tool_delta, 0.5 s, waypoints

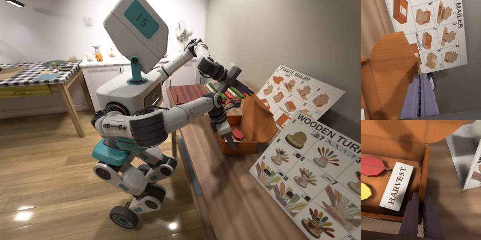R 236 534 584, 46 89 1, 2 0 -100, 9. L 334 353 760, 86 51 2, 51 -86 2, 2. Base. Camera 585, 0 56 83, 100 0 0

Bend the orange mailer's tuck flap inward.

R500500500500500500492 L501484469505501499498 B500500500
